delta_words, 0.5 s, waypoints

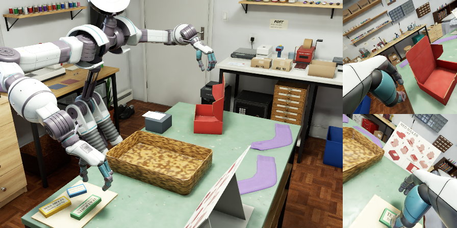R -282 730 1015, 2 100 0, 91 -2 -42, 78, tips 21 9 154, 30 107 155, 6 107 155. L 214 568 1964, 10 98 -17, -83 18 53, 20, tips 21 -38 153, 30 -78 154, 6 -79 154. Base. Camera 843, 0 41 91, 100 0 0

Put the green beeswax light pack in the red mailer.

R left 35 down 43 near 39 tipnear 1 cw 2 open 1t500500500i499500500m500500500 L right 0 open 1t500500500i500500500m500500500 B500500500
